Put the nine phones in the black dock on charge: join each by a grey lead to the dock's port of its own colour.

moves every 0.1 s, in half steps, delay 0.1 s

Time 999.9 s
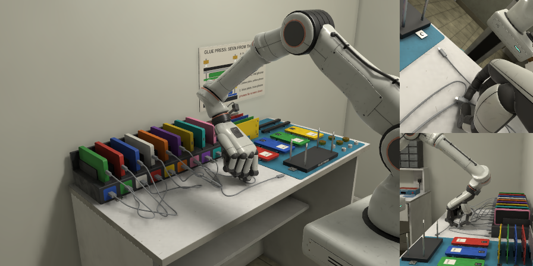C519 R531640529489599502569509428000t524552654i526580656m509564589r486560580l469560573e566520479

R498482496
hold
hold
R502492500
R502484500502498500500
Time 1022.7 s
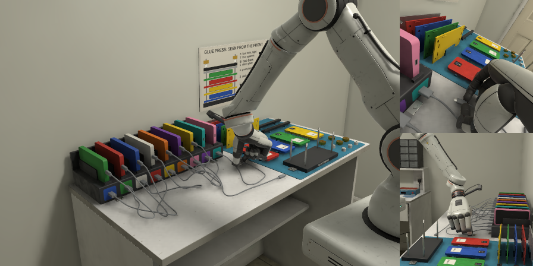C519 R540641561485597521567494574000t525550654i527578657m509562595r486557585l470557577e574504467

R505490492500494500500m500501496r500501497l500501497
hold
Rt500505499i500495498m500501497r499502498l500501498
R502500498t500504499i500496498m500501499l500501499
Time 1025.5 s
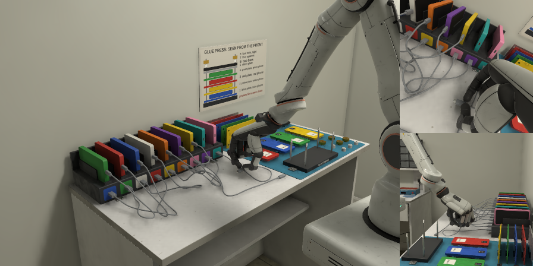C519 R536637539486598484435503576000t524551655i527577657m509564589r486561580l469559572e595496465

R496500480504466504500
R494502479502466504500
R495506482502468504500
R497508486502474502500
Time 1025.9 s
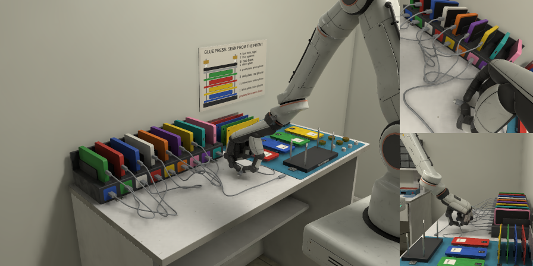C519 R535638535487598483417499556000t524551655i527577657m509564589r486561580l469559572e595497468

R501506490500484502500
R500502494
Rt501508496i501493496
R500498498500500500500t500506497i500495497
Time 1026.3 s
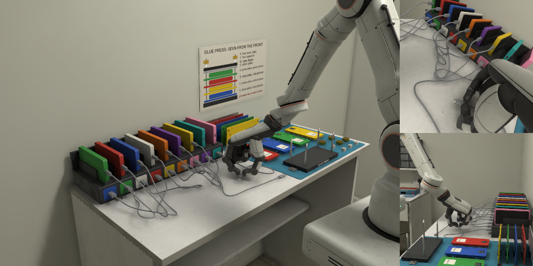C519 R534639532488598482410497544000t524551655i527577657m509564589r486561580l469559572e595499471

Rt500505498i500496498m500500501
Ri501496498r500500501l501499501
R507498507500504500500m500499502
R517498519498508502500
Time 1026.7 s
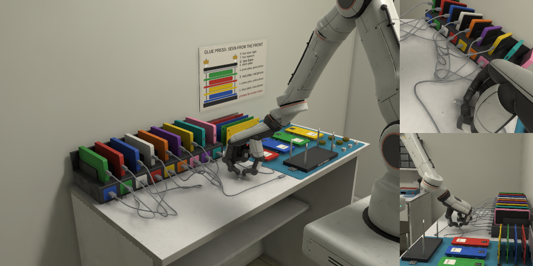C519 R534639532488598482410497544000t524551655i526577657m509564589r486561580l469559572e595499471

R522498528498512502500
R524498530498514502500
R524498528498514502500
R524500528498512500500
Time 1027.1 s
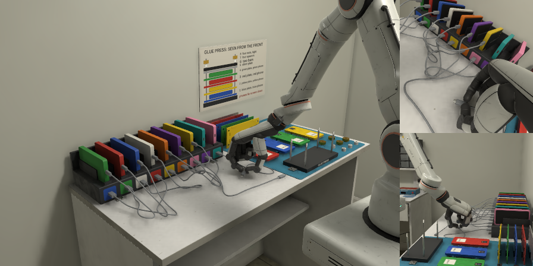C519 R538639538486597482414497551000t524551655i526577657m509563591r486561581l469559573e597500473

R518498522498510500500
R509498511
hold
R500498498
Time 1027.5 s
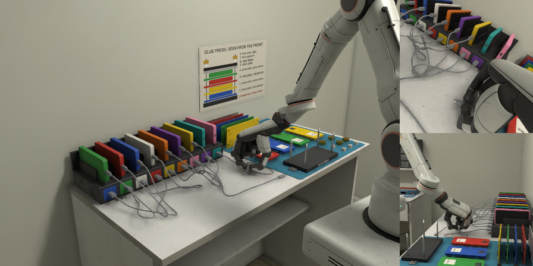C519 R542639543484597481418498557000t524551655i526577657m509563591r486561581l469559573e598501475

hold
R502498500502492500500
R504498502502480500500
R506498504502472500500
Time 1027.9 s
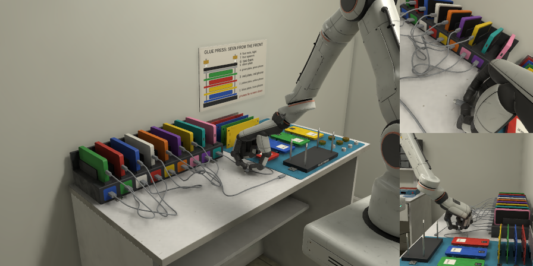C519 R542639543485597481416497555000t524551655i526577657m509563591r486561581l469559573e598501475

R506496504502468498500t501506497i501495497
R506496504502468498500i501494497m500501499r500500499
R506498502500468500500t501507497i501493497l500501500
R506498502500468500500t501508496i501493496l500501499
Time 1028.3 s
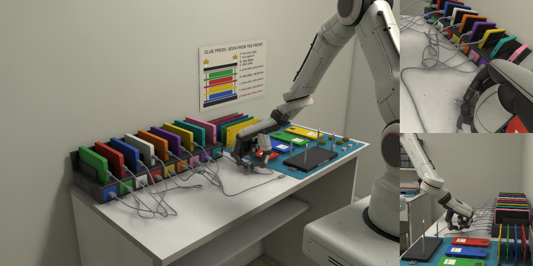C519 R543639544490598480406498534000t524551655i526577657m509563590r486561581l469559573e598505479

R506498502500468500500t501509496i501492496m500500499r499501499
R506498502500468500500
R506500502500468500500
R504500500500468500500r500500499
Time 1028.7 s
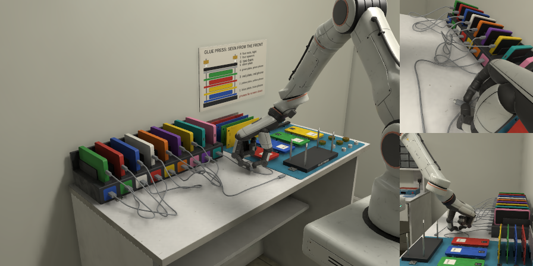C519 R544639545496598479401498511000t524551655i526577657m509564589r485561580l469560572e598509484

R504498498502468500500
R504498498502468500500
R504498498500468500500
R504500500500476500500
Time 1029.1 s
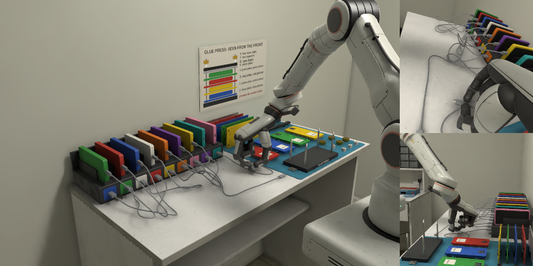C519 R545639545501598480401498486000t524551655i526577657m509564589r486561579l469560572e596514488

hold
R502498498
Rt501508496
Rt501506497i501495497
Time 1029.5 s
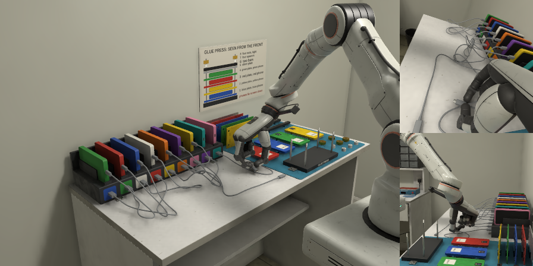C519 R546639545503598480403498475000t524551655i526577657m509564589r486561579l469560572e595517490

Rt501505498i501496498m500500501l501500501
Rr500500501
R498498498m500500502l501499501
Rl501499501
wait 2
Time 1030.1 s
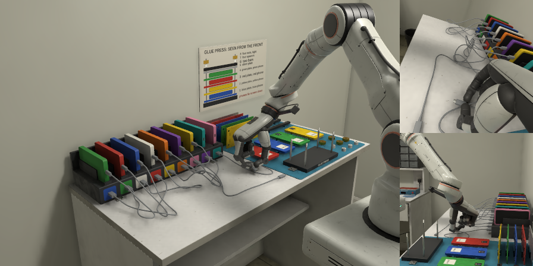C519 R546639545503598480403498476000t524551655i526577657m509564591r486561581l469559573e595517490

R500500498502488502500
R500502496502476502500
R500506496502482500500t500505497
R500506498t500506497i501495497m500500499
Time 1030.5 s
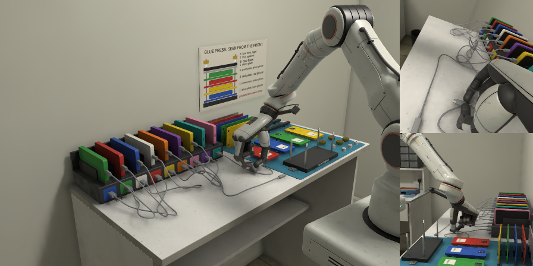C519 R546639545504598481405497467000t524551655i526577657m509564591r486561581l469559573e594518491

Rt500505497r500500499
R500500498t500505498i500496498
Rm500500501r500499500
hold
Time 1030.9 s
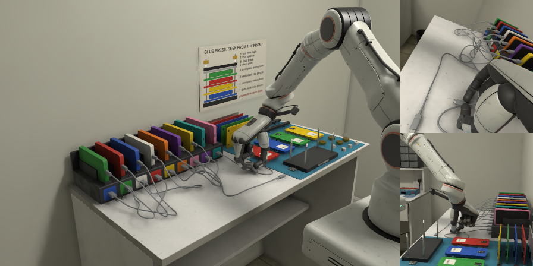C519 R546640544504598482406498465000t524551655i526577657m509564590r486561580l469559573e593519492

Ri501496498
hold
Rt501503498i501497498
Rt500501499i500499499
R502500498502498502500t500499500i500501500
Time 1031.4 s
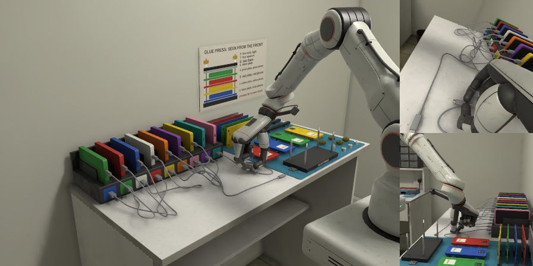C519 R546640544504598482406498465000t524551655i526577657m509564591r486560581l469559573e593519492

R502502498504496504500t500498500
R502504498504494506500t500497500i499503500r500500501l500500501
R502506496504494506500t500496500i499507499m500498507r500499503l501498505
R502506496506494506500t500499500m500500506r500498509l500498504
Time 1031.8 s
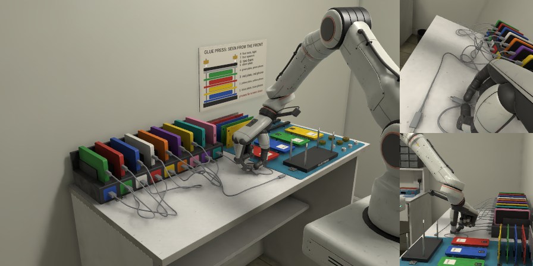C519 R546641545502599484408496462001t524549654i526579657m509564591r486560581l469558573e594519492

R500504496504496506500m500501506l501497505
R500502498502496504500m499502505r500500505l501498504
Rm500500503r500500503l501498504
Rm500500503r500500503l501500503
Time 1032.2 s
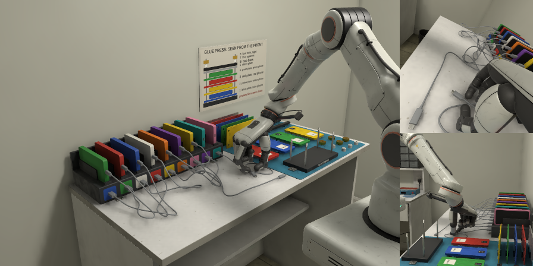C519 R546643544499599486409493459005t524548654i525585656m509564599r486558590l470555580e594519492

Ri500499500m500500503
Rr500499502l500501502
Rt500498500i499501500m500499502
R500490496500504500500m500499502l500501502
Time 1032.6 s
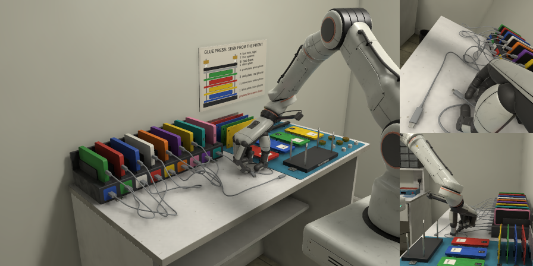C519 R546643544499599486409493458005t524548654i525585657m509563603r486558593l470555583e594519492

R500482494500508500500i500501500
R501482490498512498500m500499502
R501488484494514496500
R502492480492514495500
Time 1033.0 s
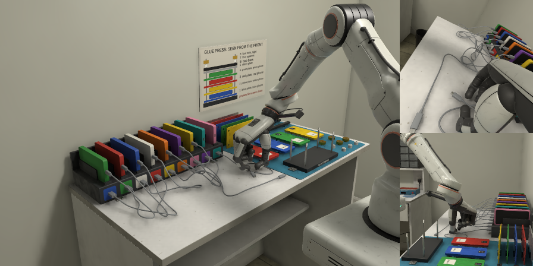C519 R546640543499599486407493463006t524547654i525586657m509562605r486557594l470556585e595517490

R501494482490514495500
R503496486488514495500
R503500490488512497500
hold
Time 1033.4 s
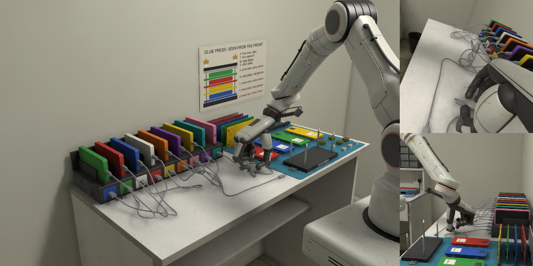C519 R546639539501598479404495474006t524546654i525586657m509562606r486557594l470556585e595515489

R500500498498502500500
hold
hold
R500502498t501501500i500499500
R498508500
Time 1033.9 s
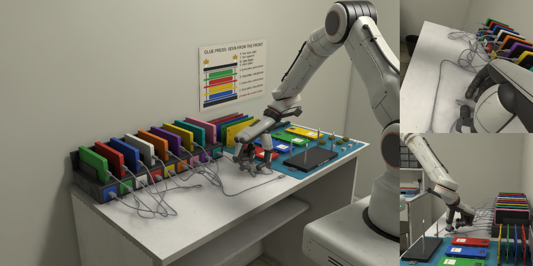C519 R546639539500597475403495477006t524546654i525586657m509562606r486557594l470556585e595515489

R498512500t500501500
R498512498
R500512498
R500510498
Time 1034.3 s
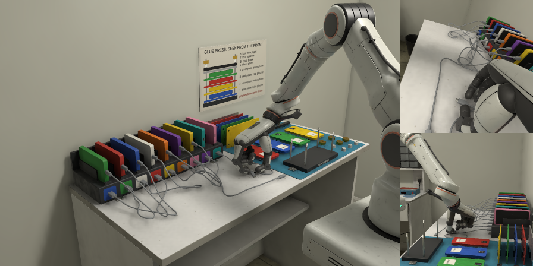C519 R545642539500597475403495477005t524547654i525586657m509562606r486557594l470556585e595517490

R502506498
hold
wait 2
Rt499503501i500495500
hold
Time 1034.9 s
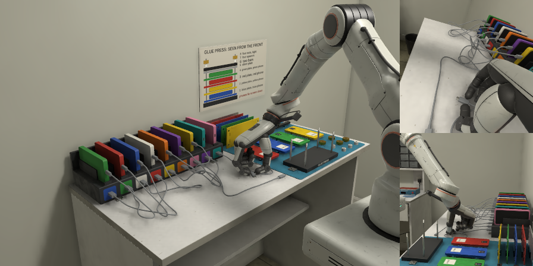C519 R546643539501597476403495477004t525548654i525585657m509562606r486557594l470556585e595517491

Rt500503501i501495500
Rt500503501i501495500
R498502498t499504500i500498499
Rt500501499i500498498m500500499l500500499
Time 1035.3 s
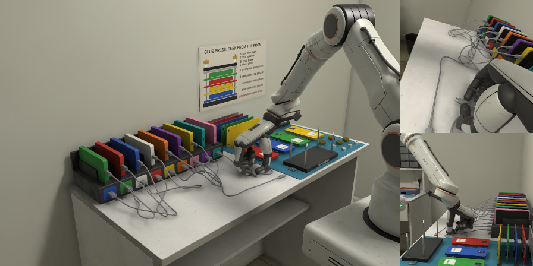C519 R546643539501597476403495477000t525550655i526580658m509562606r486557594l470556585e595517491

R500502496t500504498i501495497m500500497r500501497l500500497
R500500496t500506497i501493497m500499495r500500496l501500496
Rm500500495r500500496l501501496
R500502498m500500495r500500496l501501496
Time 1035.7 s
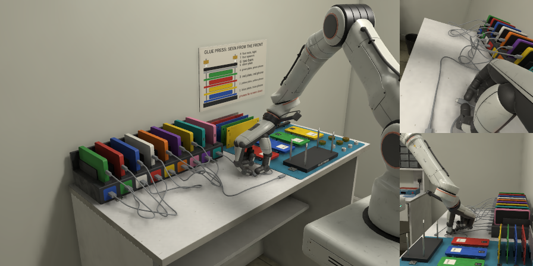C519 R546643539501597476403495477000t525550654i526578656m509561602r486557590l470556581e595517490

R500502498m500500495r500500496l501501497
Rm500500496r500501496l501501497
Rm500500496r500501496l500501497
Rt500505499m500500496r499501496l500501497
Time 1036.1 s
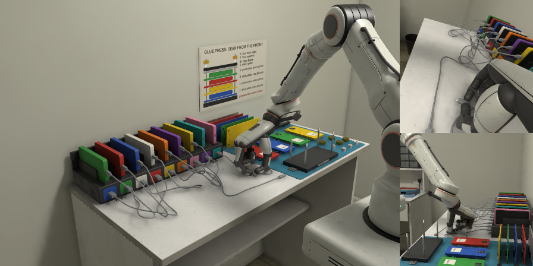C519 R546643539501597476403495477000t525551653i526578656m509562596r486558586l470558577e595517491

Rt500503500i501497499m500501497r499501497l500501497
Rr499502499l500500499
Rm500501501r500501501l500499501
hold
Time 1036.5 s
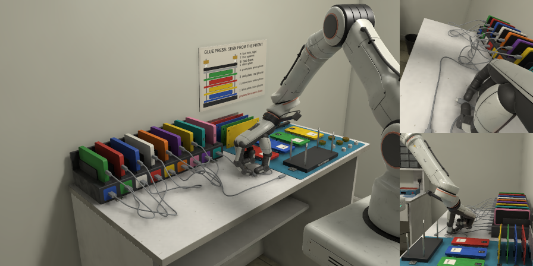C519 R545643539500597476403495477000t525551653i527578656m509562592r486559582l469558574e595517491

hold
Rm500500502r500500501l501500501
hold
hold
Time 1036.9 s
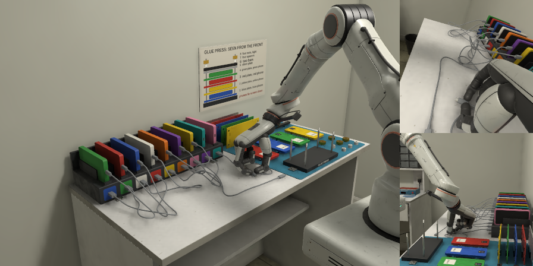C519 R545643539500597476403495477000t525551653i527578656m510563594r486559584l470558576e595517491

hold
hold
hold
hold
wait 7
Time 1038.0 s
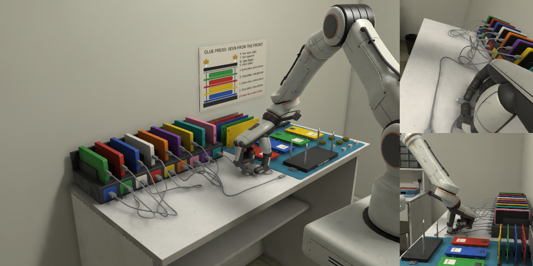C519 R545643539500597476403495477000t525551653i527578656m510563595r486559584l470558576e595517491

hold
hold
hold
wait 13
R502496496502500500500
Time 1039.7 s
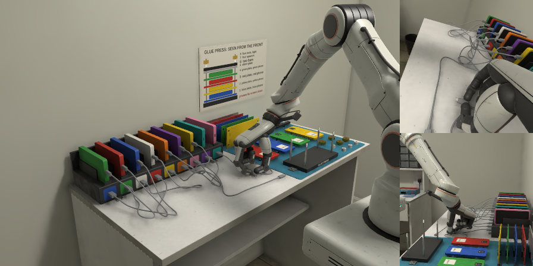C519 R545643539500597476403495477000t525551653i527578656m510563595r486559584l470558576e595517491

R504488498
R506486500504492502500
R509488507504484502500t500504499i500496499m500500499r500500499l500500499
R513492507502480500500t500502499i500498499
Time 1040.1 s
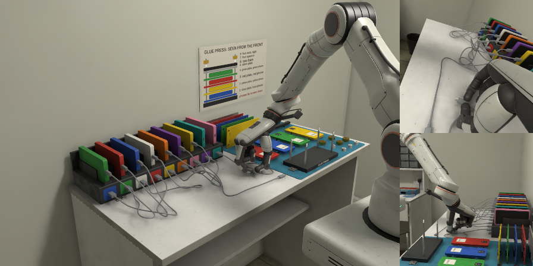C519 R546641539500597478404494473000t525551654i527578656m510563595r486559584l470558576e595516490

R513496509500476500500l501500500
R511498507500476500500m500500501r500500501l501500501
R509498507500478500500t500503499i500498499
R509498507500478500500i500497499
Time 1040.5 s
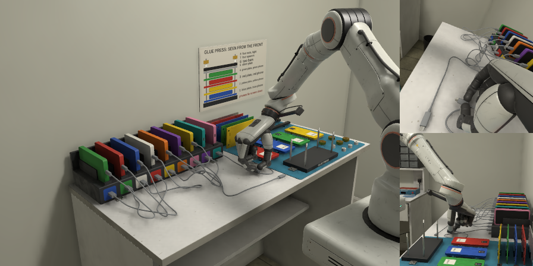C519 R549640542504598479410494457000t524551655i526577656m510563595r486559584l470558576e594520492

R509498507500480500500t500504499m500500499r499501499l500500499
R508500503500488500500t501504498i501496498m500500497r499501497l500501498
Rt501505498m500501496r499501496l500501497
Rr500501497
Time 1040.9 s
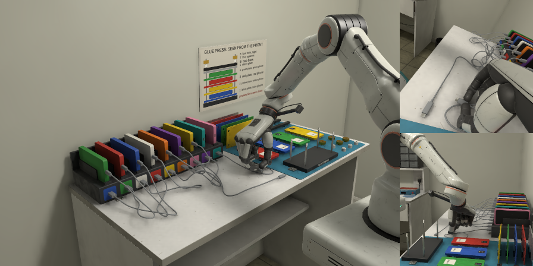C519 R551640543506598479415494447000t525551655i526577656m510563593r485560583l469558575e593523495

R500498500500500498500t500503498i500498499l501500500
Rm499499502r500500502l501499502
Rm499499503r500499503l501499503
Rt500502499m500499504r500499503
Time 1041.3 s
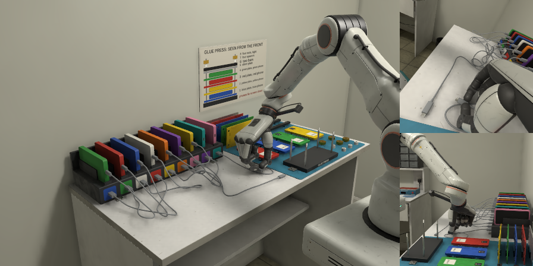C519 R551640543507598479415495447000t524551655i526577656m509563592r486560582l469558575e593523495

R502500494500500504500
R505502492502502506500
R507506493502502506500
R504506494500500506500
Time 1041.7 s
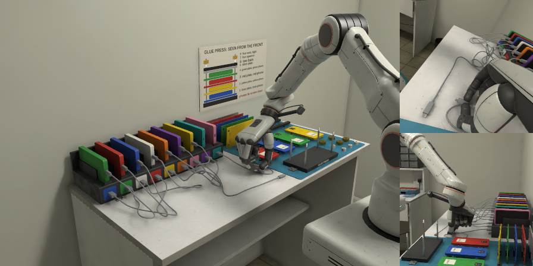C519 R551641542504598480415493448000t524551655i526577656m509562595r486559585l470558576e594523494

R502504496500500504500
hold
hold
Ri500499500m500500501r500500501l500500501
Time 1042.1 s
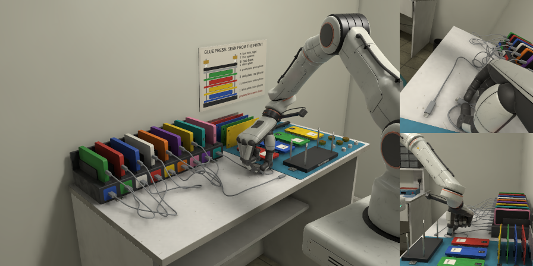C519 R551642542502598480415491448000t524551655i526577656m509562595r486559585l470558576e594523495

R502500498502502500500t500501500r500500501
Rt500499500i500501500m500500499r500500499l500500499
R502502498502504500500t500498500i500501500m500500499r500500499l500500499
R500502498504506500500t500497500i500502500
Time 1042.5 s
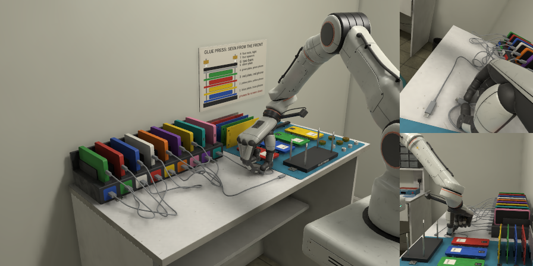C519 R551642542502598481415491449000t524551655i526578656m510562595r486559585l469557576e595522494

R502502498506506500500t500497500i499503500
R502502498506506500500t500497500i499503500l501500500
R502500498504506500500
R500498498504504500500t501500500i500501500
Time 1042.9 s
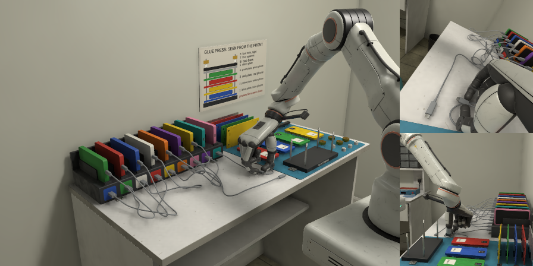C519 R552643542501599484412493452003t524547655i526582657m510562595r486559584l469557576e595520493

R500500500t500502500
hold
Rt500501500
hold
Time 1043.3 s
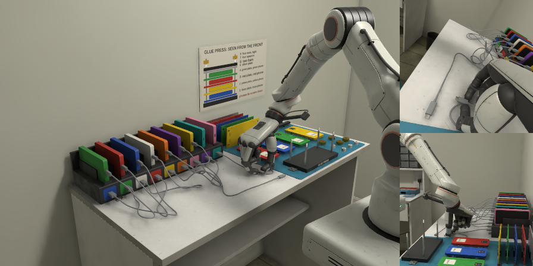C519 R551643542500599485412493453002t524549655i526582657m510562595r486559584l469557576e596519492

Rt500499500
R500498496500498500500
R498498496500496500500
R498498496500494500500i500502500m500500502r500500502l500500501
R498498496500492500500i500503500m500499504r500498504l501498503
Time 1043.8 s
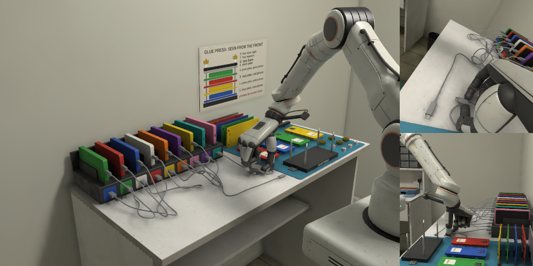C519 R551643542501599485412493452003t524548655i526582657m510562595r486559584l469557576e595519492

R498498498500494502500m500498505r500498507l501498506
R498498498500494500500m499500507r500499506l501499506
Rm499501506r500500503
Rm500500503r500500502l500500502
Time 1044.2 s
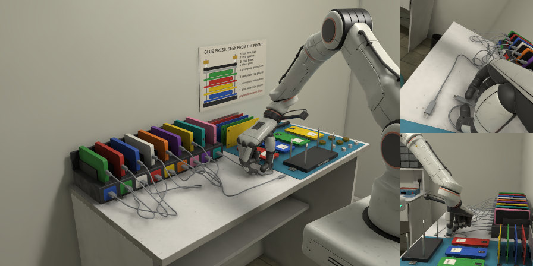C519 R551643542501599485415493448004t524548655i526585657m509560601r486557591l470555582e595520493

R500500498m500501502
Rl500500501
R500498498t500501500r500500501
Rm500500501
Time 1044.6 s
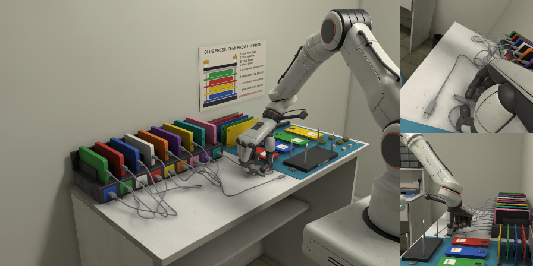C519 R551643541502599485415494447005t524548655i526585657m509562605r486557593l470555584e594520493

hold
R502494498
R502486498500502502500
R500482494498504500500
